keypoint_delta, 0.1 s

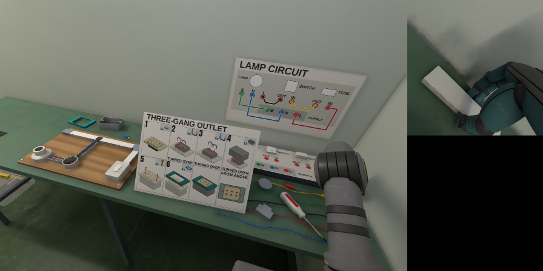R 636 586 480, 2 100 0, 97 -2 -24, 29, tips 13 20 104, 17 60 105, 4 63 105. Base. Camera 600, 5 58 81, 100 -8 0

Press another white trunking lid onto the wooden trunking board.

R500502500493500502505500499t500495500i500502500m500500500 B500500500
